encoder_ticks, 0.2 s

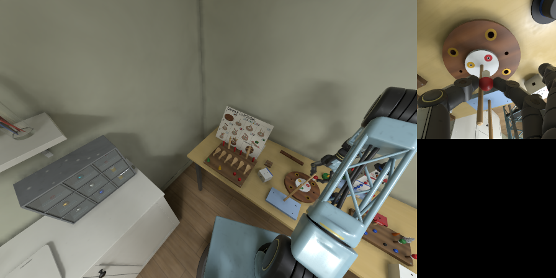R joints 26 49 -11 94 15 55 99, 606 -341 940, -19 21 -96, -81 -59 3, 21, tips 0 -24 176, 30 95 176, 0 20 177, -30 95 176. Torso joints 609. Base. Camera 17 223 1759, 66 17 -73, 25 -97 0
2339,2610,1917,3115,2221,2668,3176,21,0,-24,176,30,95,176,0,20,177,-30,95,176,609,0,0,2048

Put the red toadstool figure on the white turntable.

2346,2639,1921,3132,2242,2615,3173,6,0,-14,173,30,95,175,0,6,173,-30,95,175,609,0,0,2048
